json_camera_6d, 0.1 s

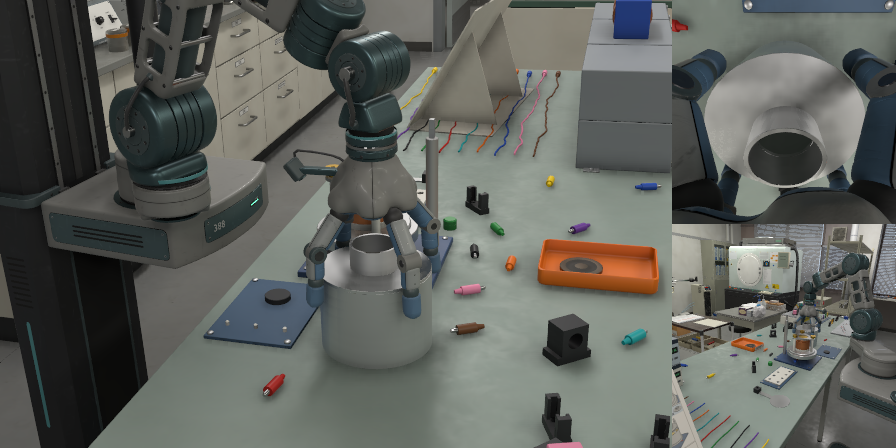R 48 65 1080, 4 92 39, 88 -22 42, 145, tips 0 -82 158, 83 0 158, 0 82 158, -83 0 158. Base. Camera 567, -4 -92 -39
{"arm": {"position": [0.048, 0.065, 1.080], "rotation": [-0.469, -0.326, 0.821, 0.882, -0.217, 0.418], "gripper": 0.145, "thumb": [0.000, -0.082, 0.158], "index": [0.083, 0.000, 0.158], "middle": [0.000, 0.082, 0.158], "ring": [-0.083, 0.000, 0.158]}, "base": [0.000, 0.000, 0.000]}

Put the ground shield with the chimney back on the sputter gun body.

{"arm": {"position": [0.048, 0.065, 1.080], "rotation": [-0.468, -0.326, 0.821, 0.882, -0.217, 0.417], "gripper": 0.127, "thumb": [0.000, -0.072, 0.158], "index": [0.073, 0.000, 0.158], "middle": [0.000, 0.069, 0.159], "ring": [-0.067, 0.000, 0.159]}, "base": [0.000, 0.000, 0.000]}
